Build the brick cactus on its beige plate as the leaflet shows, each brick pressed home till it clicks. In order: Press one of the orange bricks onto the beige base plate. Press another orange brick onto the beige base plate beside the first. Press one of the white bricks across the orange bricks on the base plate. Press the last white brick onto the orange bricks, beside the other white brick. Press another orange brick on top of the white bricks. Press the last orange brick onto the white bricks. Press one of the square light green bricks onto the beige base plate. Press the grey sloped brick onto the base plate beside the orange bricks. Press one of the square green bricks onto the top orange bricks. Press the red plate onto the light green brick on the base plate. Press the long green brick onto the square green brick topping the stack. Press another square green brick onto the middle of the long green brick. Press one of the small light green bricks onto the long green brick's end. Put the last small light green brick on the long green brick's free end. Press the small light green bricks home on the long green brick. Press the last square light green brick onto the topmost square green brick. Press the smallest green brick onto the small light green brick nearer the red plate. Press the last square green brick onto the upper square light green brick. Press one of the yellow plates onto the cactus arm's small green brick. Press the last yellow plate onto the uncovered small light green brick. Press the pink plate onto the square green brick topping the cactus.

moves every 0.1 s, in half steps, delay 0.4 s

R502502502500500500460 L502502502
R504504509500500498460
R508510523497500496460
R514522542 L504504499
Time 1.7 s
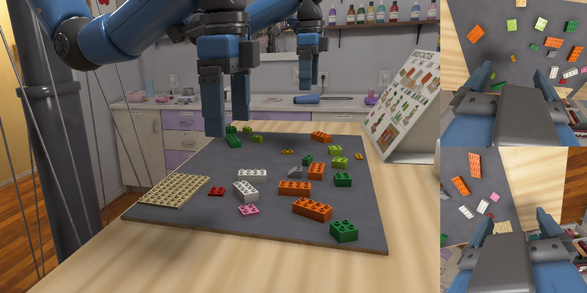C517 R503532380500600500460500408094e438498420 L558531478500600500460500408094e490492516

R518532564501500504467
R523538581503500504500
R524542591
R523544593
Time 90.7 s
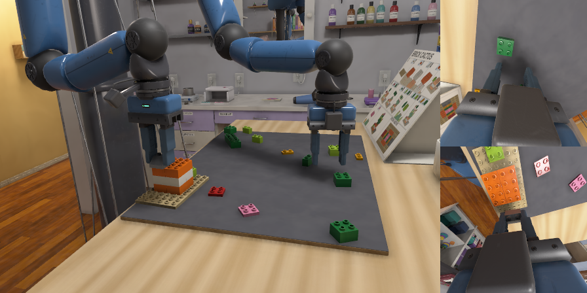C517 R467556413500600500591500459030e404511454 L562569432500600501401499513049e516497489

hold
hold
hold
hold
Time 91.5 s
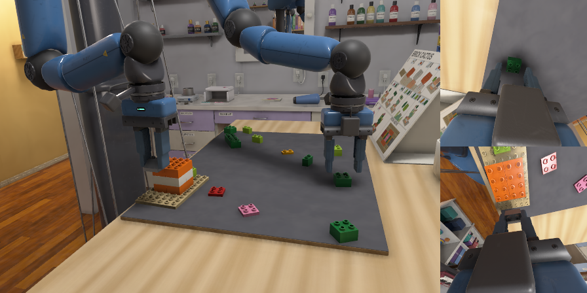C517 R466557412500600500592500461030e403511454 L564570425500600500401500512049e519494484

L503508495
R502504498
hold
L505506495
hold
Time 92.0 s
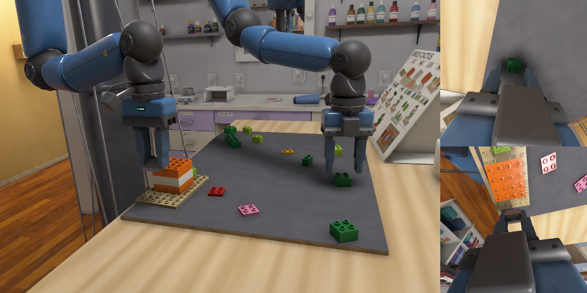C517 R466557412500600500592500461030e403511454 L564570425500600500401500512049e519493484

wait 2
R502512500
R500524502
R500540502
R502550500
R504552497
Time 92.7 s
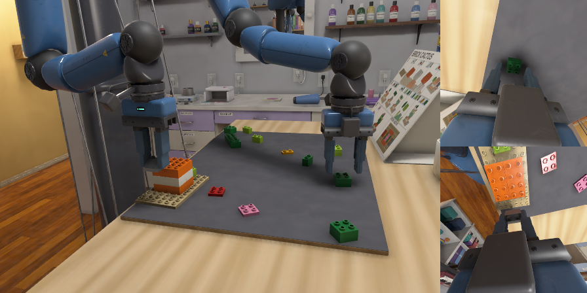C517 R466557412500600500592500461030e403511454 L564570425500600500401500512049e519493484

R504550497
R502538498
R502526498
hold
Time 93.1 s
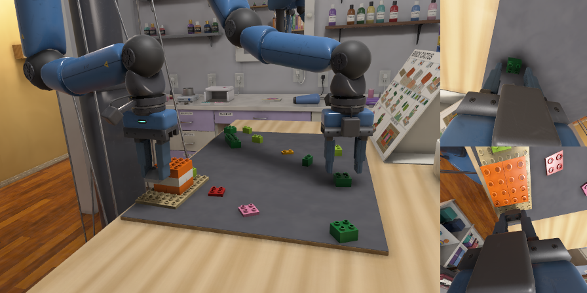C517 R466566413499600500592501461030e402511455 L564570425500600500401500512049e519493484

R502506500
hold
hold
hold
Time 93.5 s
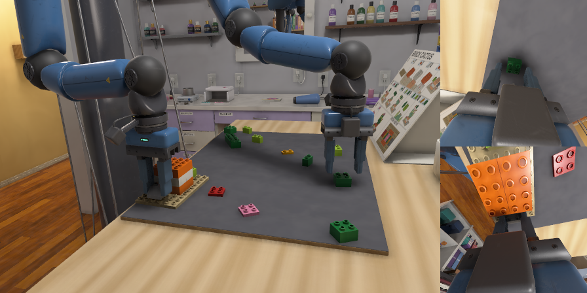C517 R466573413500600500592501461030e402511455 L564570425500600500401500512049e519493484

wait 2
R502504498
R502506498502500498500
R502508498
R502510498
hold
R502506498
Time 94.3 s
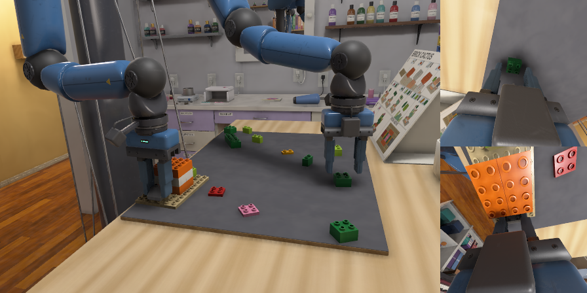C517 R466573413500600500592500461030e402511455 L564570425500600500401500512049e519493484

hold
hold
R502510498
R502516498
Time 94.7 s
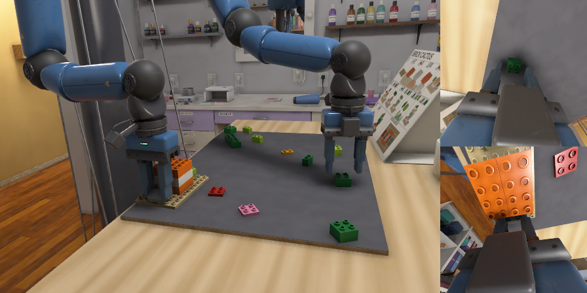C517 R466574413501600501592500461030e402511455 L564570425500600500401500512049e519493484

R502520498 L503510495
R502522498 L505516493
L505530493
L506538491
R502516498 L506532491
R502510498 L506522491
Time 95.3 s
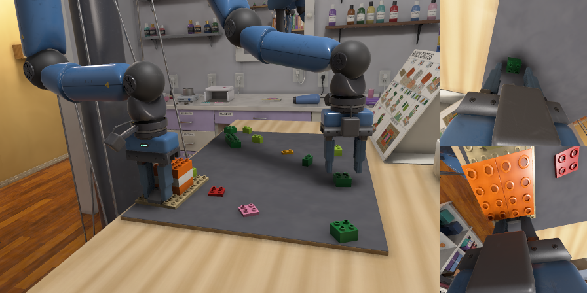C517 R466574413501600501592500461030e402511455 L564570426500600500401500512049e519493484

R502506498
R502504498
L505508493
hold
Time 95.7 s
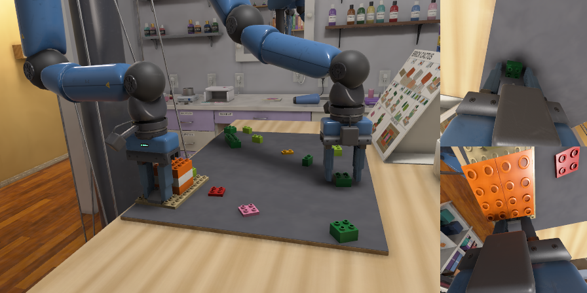C517 R466574413501600501592500461030e402511455 L564575425500600500401500512049e521492482

hold
hold
hold
hold
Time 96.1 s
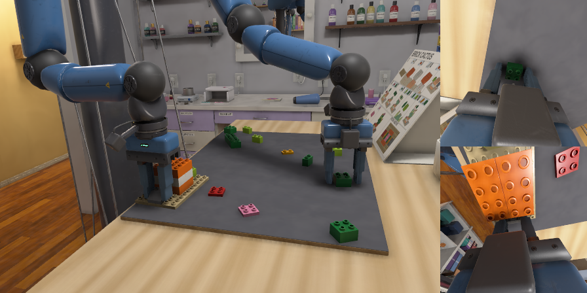C517 R466574413500600501592500461030e402511455 L564576425500600500401500512049e521491482

L503506495
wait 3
R502504500500500500513 L505508493500500500460
L505508493500500500460
L505508495500500500460
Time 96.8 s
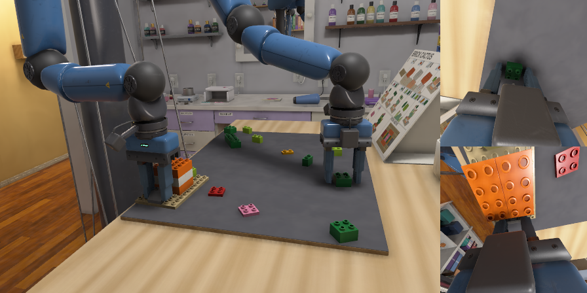C517 R466574413500600501592500461030e402511455 L564576425500600500401500512049e520492482

L505508495
hold
L505508493500500500466
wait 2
R502496498 L497502496
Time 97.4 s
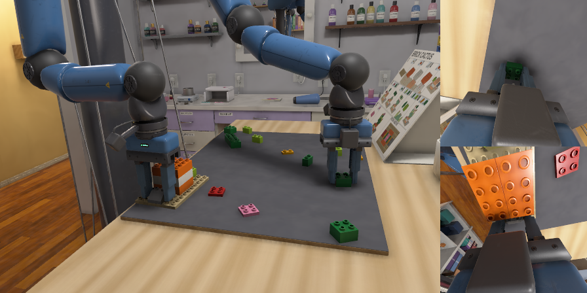C517 R466574413501600501592500461043e402511455 L564576425500600500401500512031e520492482

R502486498 L485492497
R500474490500502500500 L465484498502502500500
R497462474500506500500 L441474498502506500500
R494464454500514502500 L421472500500508500500
R490478435498522502500 L409474500500508500500
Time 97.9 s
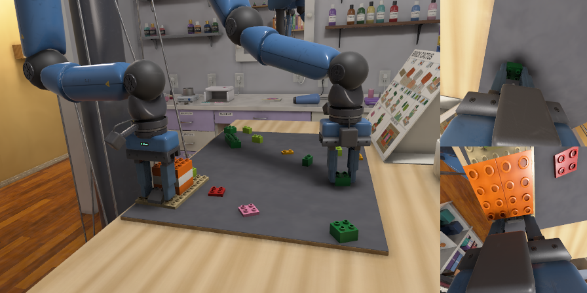C517 R466573413501600501592500461043e402511455 L562574425500600500401500512030e518494484

R489492429498524502500 L402476499500508502500
R492500434500522500500 L400478498500510502500
R495502448500518500500 L400482500502510502500
R496502464500512500500 L399484502502508502500
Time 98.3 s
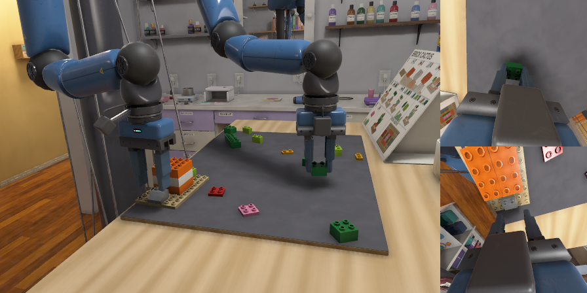C517 R464565403500600500588500452043e406512453 L546567426501600500402501517030e507502492

R498504480500506500500 L398484500500508502500
L396486500500510502500
L396488500500510502500
L398490500500508500500
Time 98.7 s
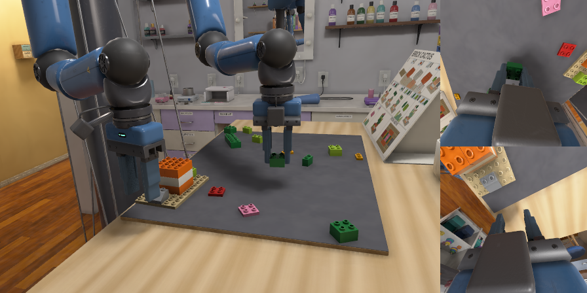C517 R462564392500600501580500440043e411512449 L523562426501600500403500524030e497506498

L398492500500508500500
L398494500500510502500
L404498499500508502500
L413502499500508502500
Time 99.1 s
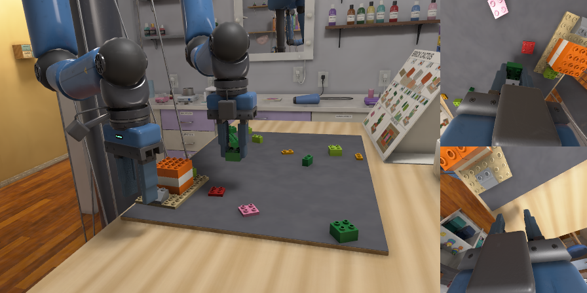C517 R462564391500600501580500440043e412512449 L503558427501600500405501530030e491508502

L431506500500506502500
L455508500500504502500
L477508498
hold
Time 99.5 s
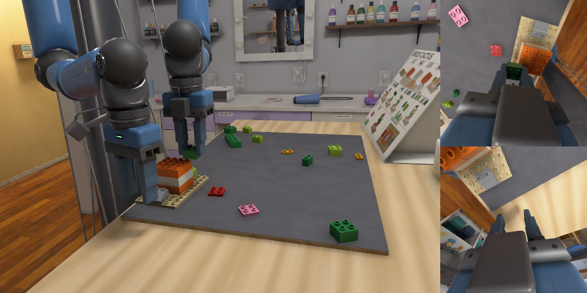C517 R462564391500600500580500440043e412512449 L481557427501600500407501536030e485509504

hold
hold
hold
hold
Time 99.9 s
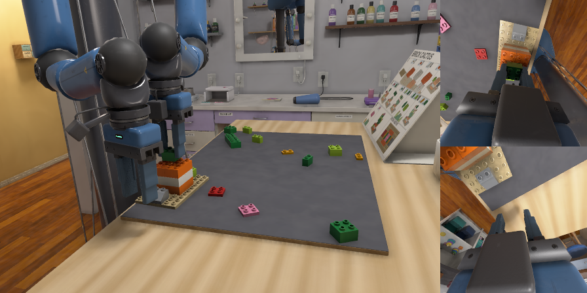C517 R462564391500600500580500440043e412512449 L472557427500600500408500538030e483509504

hold
L499508496
L499512494
L499512496
hold
L502506498
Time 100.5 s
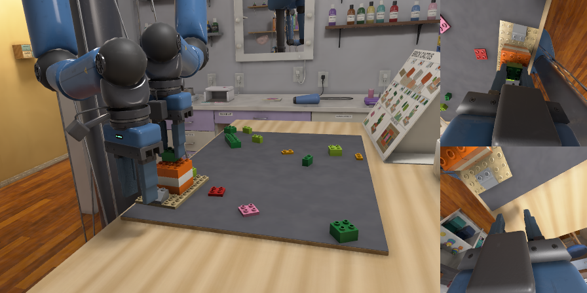C517 R462564391500600500580500440043e412512449 L472557427500600500408500538030e483509504

L502506498
hold
hold
hold
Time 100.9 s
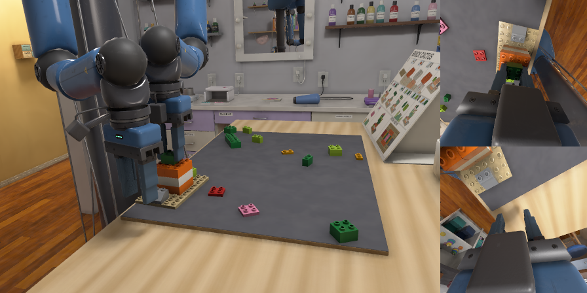C517 R462564391500600500580500440043e412512449 L472559427500600500408500538030e483509504

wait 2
L502504498
L502502498500502500500
hold
L504502497
L504504497
L502506498
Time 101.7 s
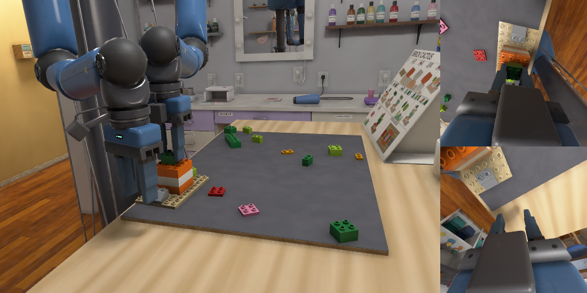C517 R462564391500600500580500440043e412512449 L472559427500600500408500538030e483509504

L502508498
hold
hold
L502512498
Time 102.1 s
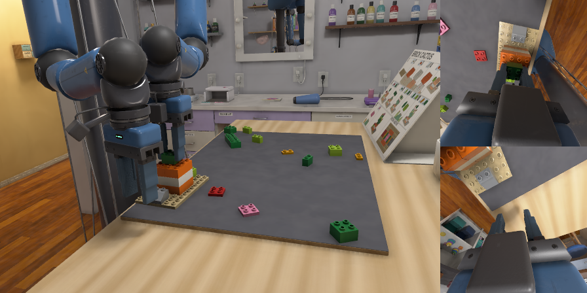C517 R462564391500600500580500440043e412512449 L472559427500600500408500539030e483509504

L502518498
L502522498
L502524498
L502522498
hold
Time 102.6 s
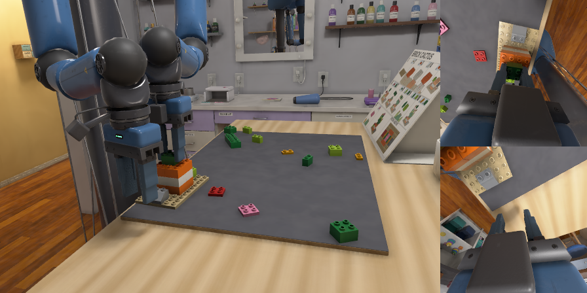C517 R462564392500600500580500440043e412512449 L472560427500600500408500539030e483509504

L502516498
L502512498
L502508498
L502506498
L502504498
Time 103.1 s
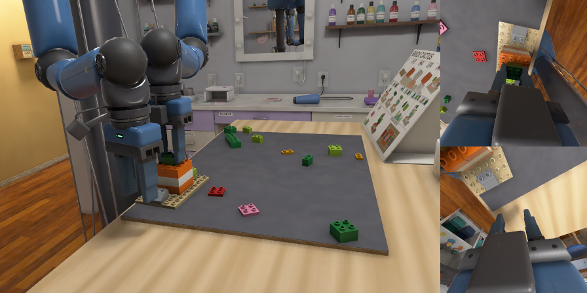C517 R462564392500600500580500440043e412512449 L472560427500600500408500539030e483509504

hold
hold
L502504498500500500519
R502504498
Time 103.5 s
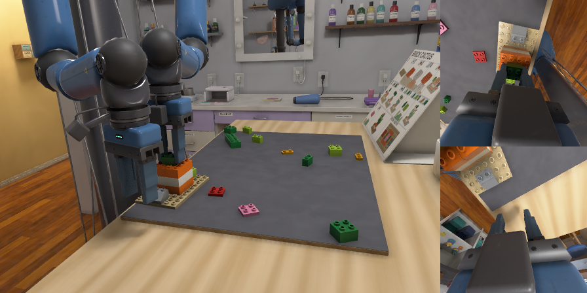C517 R462564391500600500580500440043e412512449 L472560427500600500408500539030e483509504

hold
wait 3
L502498502
L503486506
L512482524500502500500
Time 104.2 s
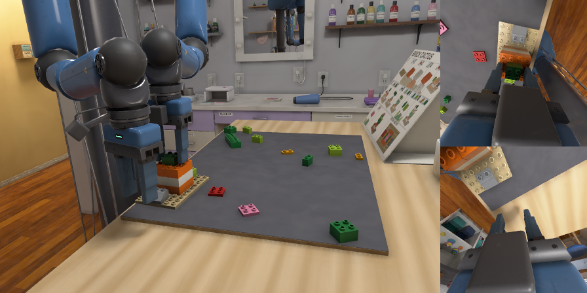C517 R462564391500600500580500440043e412512449 L472560427500600500408500539049e483509504

L526492554500508500500
L540504576502514500500
L548512587502518500500
L553516590500518500500
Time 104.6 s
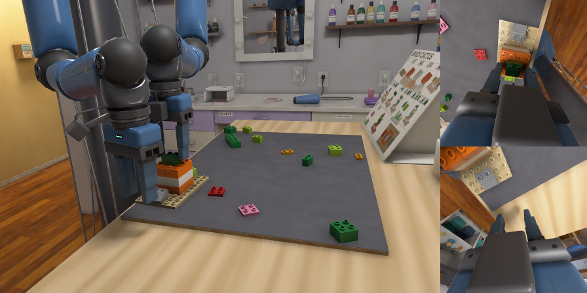C517 R462564391500600500580500440043e412512449 L473557429500600500408500540049e483509506

L556518587500518500500
L560520583502518500500
L563520580502518500500
L569520577500518500500
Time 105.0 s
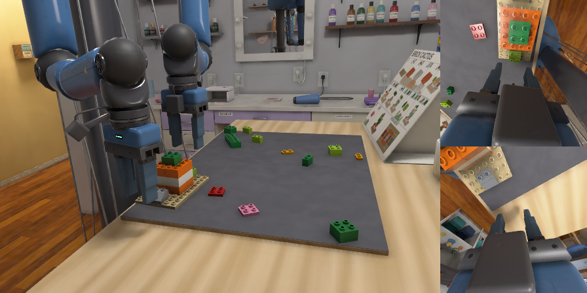C517 R462564391500600500580500440043e412512449 L482558448500600500414500551049e485512525

L574520572500520498500
L581520565502520498500
L587518556502518498500
L589514541502516500500
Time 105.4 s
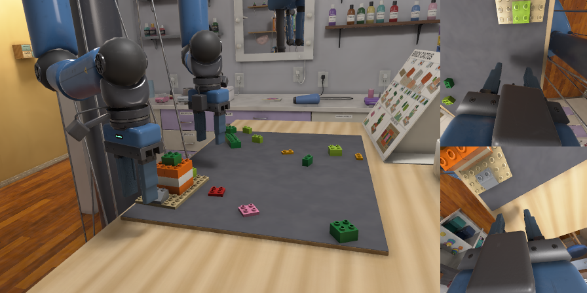C517 R462564391501600500580500440043e412512449 L494561465499600500421499561049e484511539

L586512525502516500500
L572508514502514498500
L551506503502508498500
L530504499500504498500
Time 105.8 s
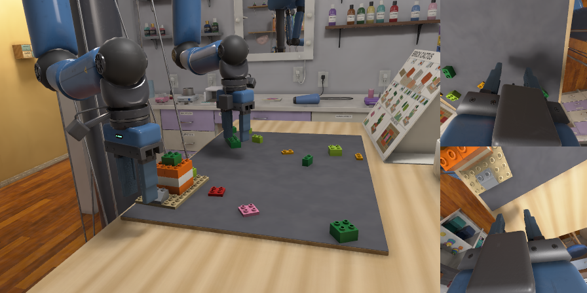C517 R462564392501600500580500440043e412512449 L511564479499600500430500571049e476509547

hold
hold
L502504498
hold
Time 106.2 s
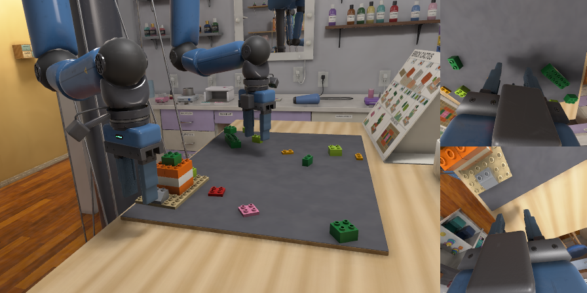C517 R462564391500600500580500440043e412512449 L525565482500600500437500577049e475510540

B500497503
B501490511
B502481522
B503472533
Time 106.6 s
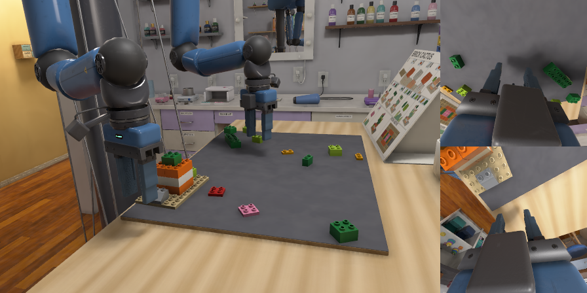C517 R462564391500600500580500440043e412512449 L525565482500600500437500577049e475510540

R497506492500500500500 L497502492502500500500 B503464543
B504457552
B506451558
B507448562
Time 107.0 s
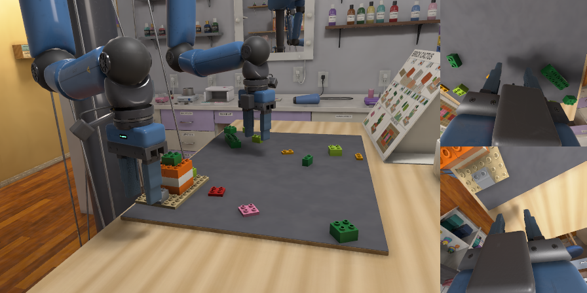C517 R465564388500600500583500445043e411512442 L522565482500600499432500573049e468510536

B507446565
B507446566
B507448564
R504504499 B506451560
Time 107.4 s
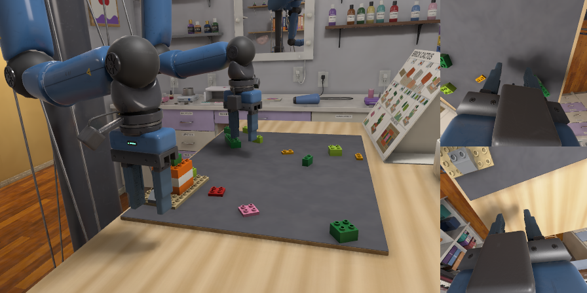C517 R470564379500600500591500458043e409512427 L513565480500600500422500562049e454511528

B505456554
B504462547
B503470538
B502479527
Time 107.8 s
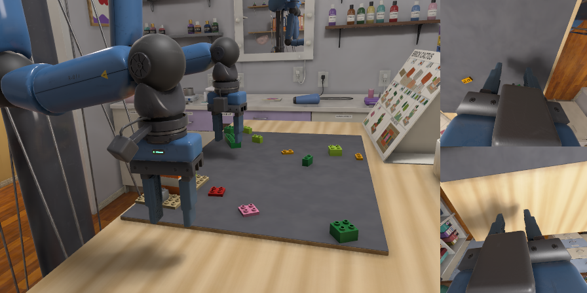C517 R482564367500600500598500479043e413512398 L502565475500600500410500544049e432511507

B501488515
hold
hold
hold
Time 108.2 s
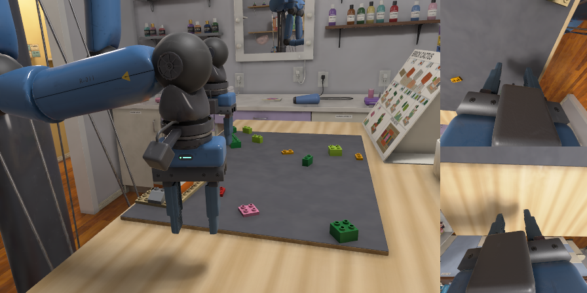C517 R489564362500600500599500490043e416512387 L496565472500600501406500533049e424511497

hold
hold
hold
B500500500
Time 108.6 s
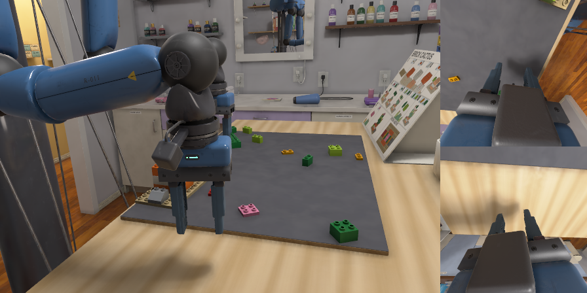C517 R491564363500600500600500492043e417512384 L496565473500600500405500532049e422511494

hold
hold
R502502502
hold
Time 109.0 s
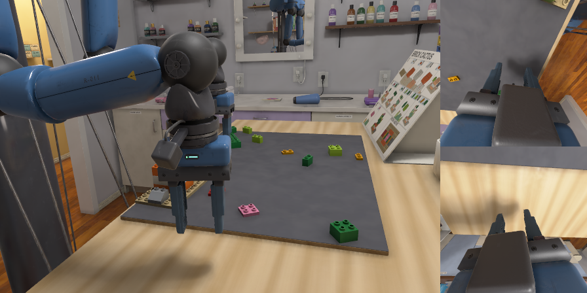C517 R491564362500600500600500492043e417512384 L496565472500600500405500532049e422511494

R502504500
R502504500
hold
hold
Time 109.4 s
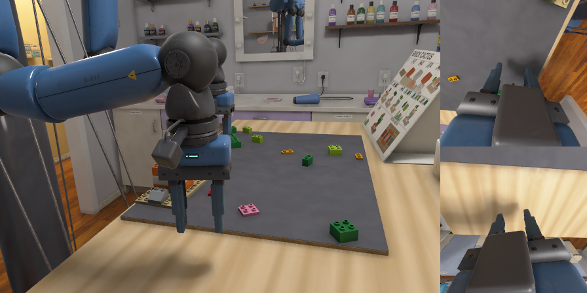C517 R491564363500600500600500492043e417512384 L496565473500600500405500532049e422511495

hold
R503504516500500500506 L506504513500498500500
R506506533 L512506530500496500500
R508510555500502500500 L517510550500486500500
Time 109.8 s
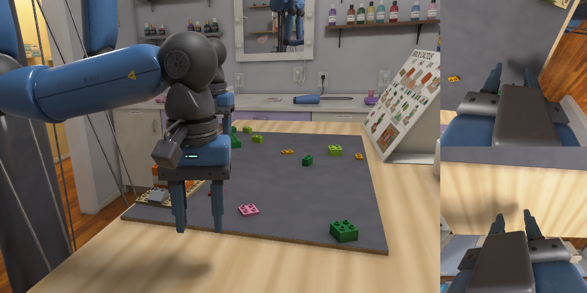C517 R490564363500600500600500492043e417512384 L496565472500600500405500532049e422511495

R509512576500506500500 L524512565500478500500
R510514590500506502500 L528512574500472500500
R511514598500506502500 L529514580500468500500
R512514601502506500500 L529514584500466500500
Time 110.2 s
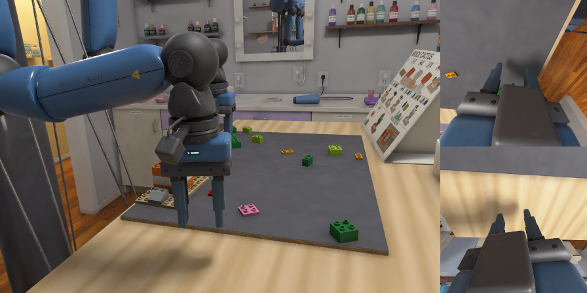C517 R491565370500600500600500491043e416512384 L498566479500600500404500527049e422511493

R512514601502506500500 L529514582502468502500
R512514601502508500500 L528512574502470502500
R514512599502508500500 L521510563502474500500
R512512591502506500500 L516508546502482500500
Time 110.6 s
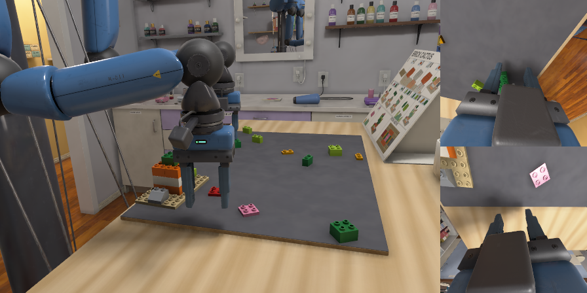C517 R493566388500600499599500487049e416512384 L502568494500600499400500507049e425511490

R510512579502504500500 L511506528502490500500
R508510555 L506506513500494500500
R506506533500502500500 L505504503500498500500
R505504515
